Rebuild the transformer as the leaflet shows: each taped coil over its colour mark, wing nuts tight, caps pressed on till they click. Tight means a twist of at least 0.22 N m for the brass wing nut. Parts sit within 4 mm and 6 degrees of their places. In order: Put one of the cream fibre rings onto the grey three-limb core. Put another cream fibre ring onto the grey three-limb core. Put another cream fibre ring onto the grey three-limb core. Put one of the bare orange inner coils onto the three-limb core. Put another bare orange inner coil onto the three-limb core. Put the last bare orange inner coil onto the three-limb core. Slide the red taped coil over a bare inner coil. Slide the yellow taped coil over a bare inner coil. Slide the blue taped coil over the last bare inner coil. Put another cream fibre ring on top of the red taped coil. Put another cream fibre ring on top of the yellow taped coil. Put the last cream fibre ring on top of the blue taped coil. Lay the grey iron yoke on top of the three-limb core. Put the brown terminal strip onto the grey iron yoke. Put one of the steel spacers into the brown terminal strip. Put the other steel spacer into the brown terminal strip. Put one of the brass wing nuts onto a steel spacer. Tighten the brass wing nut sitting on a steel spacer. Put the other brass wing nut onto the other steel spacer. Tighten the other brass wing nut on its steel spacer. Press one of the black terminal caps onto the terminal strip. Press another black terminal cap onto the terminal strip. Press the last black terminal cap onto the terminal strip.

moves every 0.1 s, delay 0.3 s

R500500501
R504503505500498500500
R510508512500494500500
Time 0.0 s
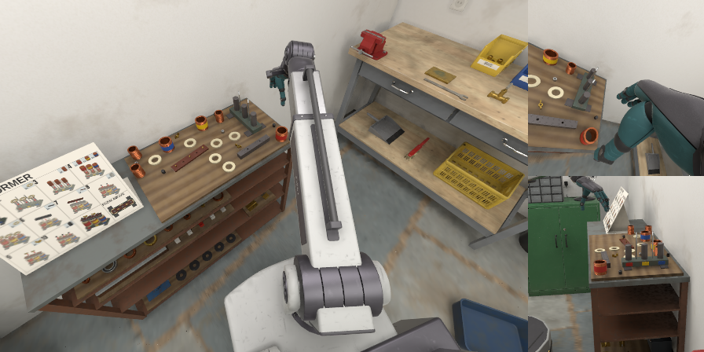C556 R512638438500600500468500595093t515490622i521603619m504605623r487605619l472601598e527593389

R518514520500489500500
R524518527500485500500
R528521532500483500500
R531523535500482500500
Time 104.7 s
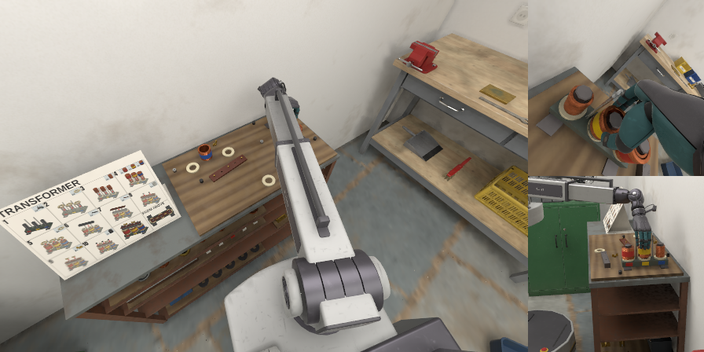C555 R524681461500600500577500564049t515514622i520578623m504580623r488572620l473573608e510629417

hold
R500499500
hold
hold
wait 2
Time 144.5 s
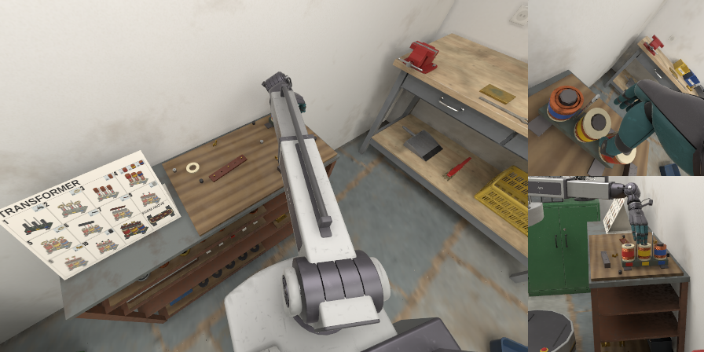C555 R527669458500600500571500570065t515508622i521588623m504588623r487589619l472590604e514617412

R448491474500485500500l500501500
R446497474499487501500
R446501474499488501500
R447503474500488501500
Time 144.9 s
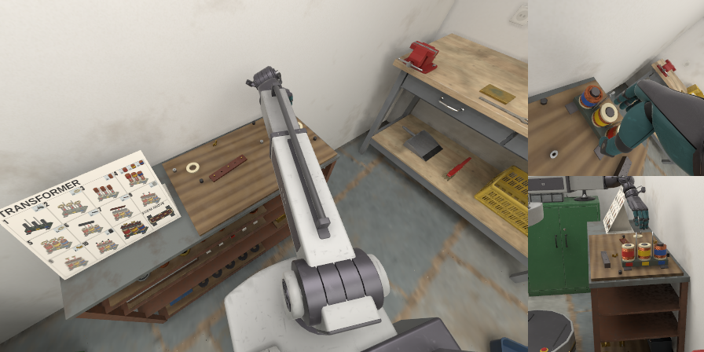C555 R507659448501600500550499586067t515506622i521589623m504588623r487589619l473588605e503610398

R447506474500488501500
R447509474499489501500
R447511475499489500500
R448512475500489500500
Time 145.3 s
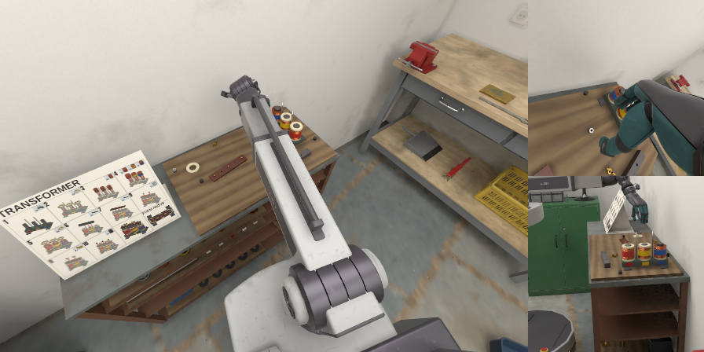C555 R483660435500600500533499594067t515506622i521589623m504588623r487589619l472590604e487611385

R449514475500489501500
R449516475499489501500
R449519475499488501500
R450522476499488501500
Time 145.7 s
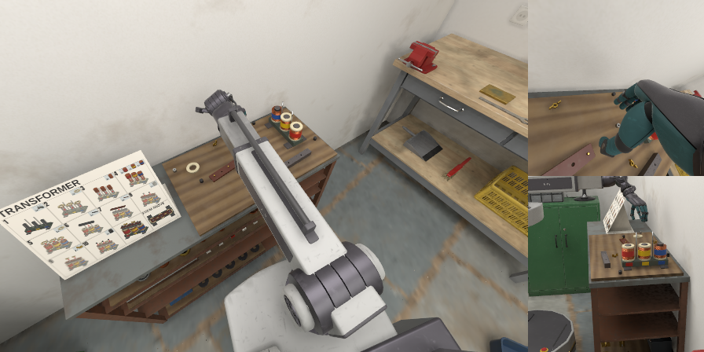C555 R460665423501600501517499599067t515506622i521589623m504588623r487589619l472590604e472615374

R452524477499488501500
R454527477500487501500
R458529480500486501500
R465531483499486501500
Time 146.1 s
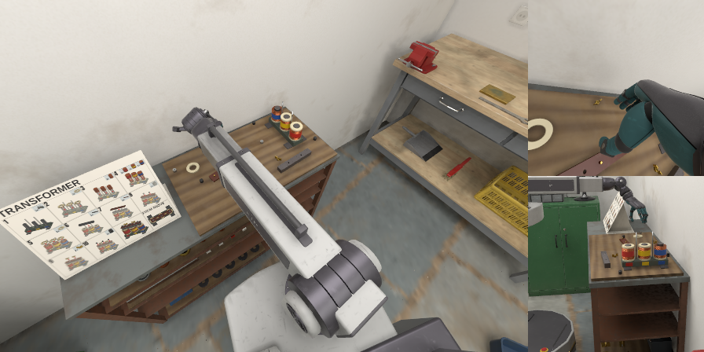C555 R435676410501600500496500600067t515506622i521589623m504588623r487589619l472590604e458623365

R475531488499487501500
R483529493500488501500
R491523497500491501500
R497516499500494501500
